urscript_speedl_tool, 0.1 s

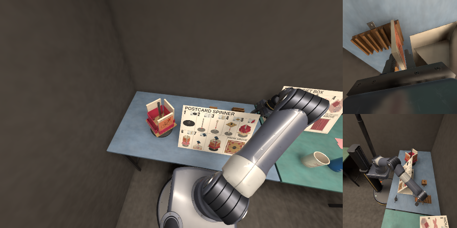R 536 640 461, -36 93 6, -17 0 -99, 28. Base. Head 10 53. Camera 772, 0 80 60, 100 0 0

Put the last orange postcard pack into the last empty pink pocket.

speedl(in_tool([0.000, 0.000, 0.000, -0.02, 0.00, -0.04]), a=5)
rq_move(191)
set_base([0.000, 0.000, 0.00])
set_head([0.00, 0.00])
